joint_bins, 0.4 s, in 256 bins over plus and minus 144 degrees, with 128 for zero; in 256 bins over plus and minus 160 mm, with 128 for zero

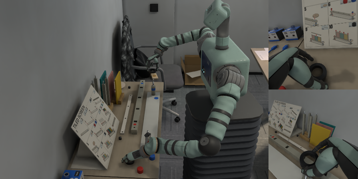R joints -37 76 22 106 136 -51 0, 318 -448 202, -1 58 -81, 100 2 1, 29, tips 13 11 104, 12 68 105, 5 38 52. L joints 29 50 -56 91 20 -36 115, 509 211 19, 21 -53 -82, -93 -36 0, 45, tips 13 0 104, 13 -78 105, 5 -37 63. Torso joints 330. Base. Camera 510 1470 1146, -3 -87 -49, -100 6 -4

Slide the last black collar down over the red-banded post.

128 128 128 128 128 128 128 43 128 128 128 128 128 128 128 128 128 128 127 128 127 127 129 128 144 128 128 128 128 128 128 128 128 128 128 128 128 128
